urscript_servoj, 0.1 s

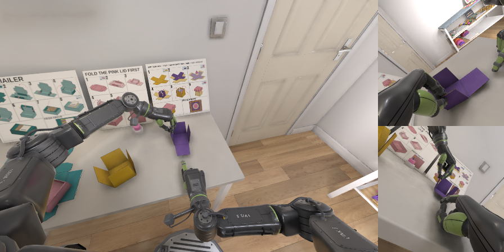R joints 37 22 -99 116 -37 -82 90, 366 41 783, 52 16 -84, 81 22 54, 0, tips 33 78 94, 29 110 122, 6 40 64, -10 37 59, -22 37 54. L joints 63 42 -69 74 114 -56 -58, 550 145 869, 1 -24 -97, -28 93 -24, 0, tips 15 -40 124, 22 -50 125, 5 -51 125, -10 -43 56, -22 -41 51. Torso joints 402. Base. Head 6 46. Camera 103 9 1372, 69 7 -72, 10 -99 0
servoj([0.6442, 0.3836, -1.7326, 2.0176, -0.6441, -1.4384, 1.5767]) # right
rq_move(255) # right
set_thumb([0.033, 0.078, 0.094]) # right
set_index([0.029, 0.110, 0.122]) # right
set_middle([0.006, 0.040, 0.064]) # right
set_ring([-0.010, 0.037, 0.059]) # right
set_little([-0.022, 0.037, 0.054]) # right
servoj([1.1058, 0.7304, -1.1999, 1.2885, 1.9903, -0.9858, -1.0206]) # left
rq_move(255) # left
set_thumb([0.015, -0.040, 0.124]) # left
set_index([0.022, -0.050, 0.125]) # left
set_middle([0.005, -0.051, 0.125]) # left
set_ring([-0.010, -0.043, 0.056]) # left
set_little([-0.022, -0.041, 0.051]) # left
set_torso([0.402])
set_base([0.000, 0.000, 0.0000])
set_head([0.1029, 0.8027])

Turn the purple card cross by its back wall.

servoj([0.6438, 0.3826, -1.7344, 2.0136, -0.6461, -1.4379, 1.5767]) # right
set_thumb([0.033, 0.076, 0.096]) # right
set_ring([-0.010, 0.037, 0.058]) # right
set_little([-0.022, 0.037, 0.055]) # right
servoj([1.1209, 0.6788, -1.1900, 1.1696, 2.0390, -1.0742, -1.0372]) # left
set_thumb([0.019, -0.072, 0.107]) # left
set_index([0.019, -0.033, 0.117]) # left
set_middle([0.005, -0.035, 0.115]) # left
set_ring([-0.010, -0.042, 0.056]) # left
set_little([-0.021, -0.041, 0.051]) # left
